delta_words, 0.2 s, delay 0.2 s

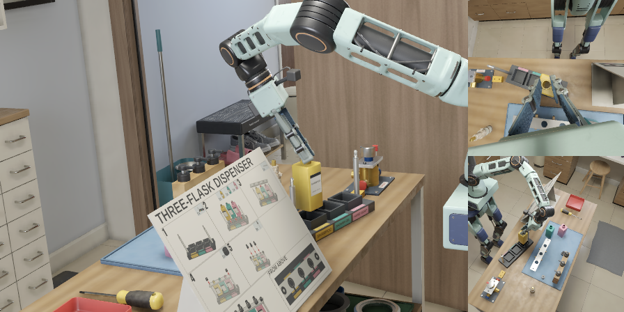R 126 489 1724, 48 87 -10, -18 -1 -98, 23. Base. Camera 694, -2 27 96, 100 8 0

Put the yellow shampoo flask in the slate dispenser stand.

R left 1 down 12 ccw 1 tipleft 1 close 22 B500500500
